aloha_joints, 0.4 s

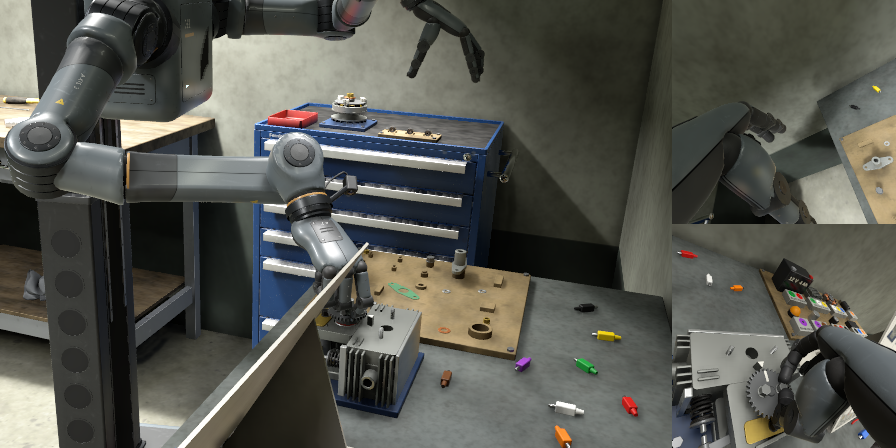R joints -14 57 -3 115 15 -77 80, 467 -508 87, 5 -2 -100, 56 -83 5, 0, tips 17 36 107, 25 57 109, 6 44 63, -13 42 57. L joints 80 39 -57 104 55 -95 73, 605 -11 363, 0 0 -100, -100 0 0, 96, tips 17 13 122, 29 -106 123, 6 -107 125, -18 -107 121. Torso joints 745. Base. Camera 524 -1417 522, -7 95 -32, 99 9 4
[1.402, 0.679, -0.986, 1.808, 0.952, -1.664, 1.282, 1.00, 0.017, 0.013, 0.122, 0.029, -0.106, 0.123, 0.006, -0.107, 0.125, -0.018, -0.107, 0.121, -0.249, 0.999, -0.059, 2.001, 0.265, -1.339, 1.400, 0.00, 0.017, 0.036, 0.107, 0.025, 0.057, 0.109, 0.006, 0.044, 0.063, -0.013, 0.042, 0.057, 0.745, 0.000, 0.000, 0.000]

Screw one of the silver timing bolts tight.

[1.403, 0.678, -0.986, 1.809, 0.952, -1.665, 1.283, 1.00, 0.017, 0.013, 0.122, 0.029, -0.106, 0.123, 0.006, -0.107, 0.125, -0.018, -0.107, 0.121, -0.076, 0.891, -0.134, 1.919, 0.170, -1.672, 1.656, 0.00, 0.017, 0.035, 0.107, 0.025, 0.058, 0.109, 0.006, 0.044, 0.064, -0.014, 0.042, 0.057, 0.745, 0.000, 0.000, 0.000]
